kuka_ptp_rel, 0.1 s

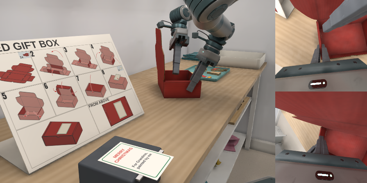R joints 63 19 -92 84 86 -53 32, 557 78 107, -11 50 -86, 44 -75 -49, 0. L joints 56 20 -105 108 28 -93 125, 494 82 44, 39 19 -90, 43 -90 0, 8. Torso joints 845. Base. Camera 298 1039 315, 39 -87 -29, -91 -41 0

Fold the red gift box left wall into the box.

R: PTP_REL {A1 -0.27, A2 -0.45, A3 -0.10, A4 -0.35, A5 -0.33, A6 0.18, A7 0.18}
R: GRIP(0.1)
L: GRIP(0.0)
